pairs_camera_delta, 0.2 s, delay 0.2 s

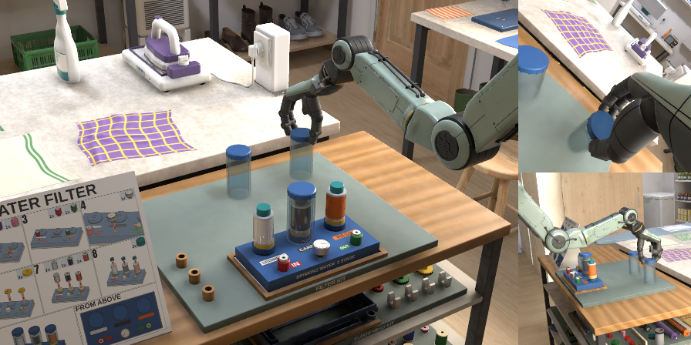R 102 -95 1772, 0 87 50, -66 -37 65, 50, tips 20 22 149, 31 91 150, 8 92 150, -13 48 72. Base. Camera 927, 0 -87 -49

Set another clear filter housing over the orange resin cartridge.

position x=+1 y=-43 z=-30 rotation rx=+0.0 ry=-0.4 rz=-0.3 grip=-15 thumb thumb_x=+2 thumb_y=+19 thumb_z=-3 index index_x=-1 index_y=-9 index_z=-1 middle middle_x=+0 middle_y=-10 middle_z=-2 ring ring_x=+0 ring_y=+2 ring_z=-4
